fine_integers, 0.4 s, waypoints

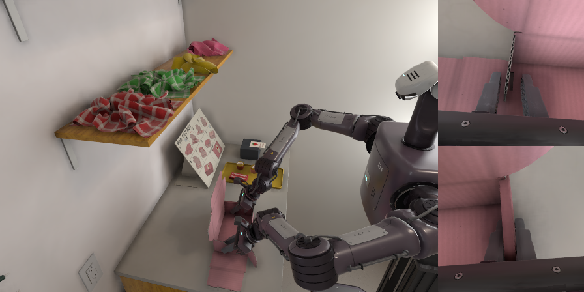R 615 -106 25, 60 0 -80, 1 -100 0, 9. L 605 103 37, 74 2 -67, 3 -100 0, 24. Base. Camera 433 752 911, 22 -82 -53, -97 -23 -5
61476,-10586,2492,-29808,-141,-9849,926,60479,10285,3691,-28624,-378,-12685,2406,0,0,0

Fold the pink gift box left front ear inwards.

61471,-10502,2288,-29820,-141,-9817,755,58309,10357,6911,-28658,-361,-12720,2406,28,17,6
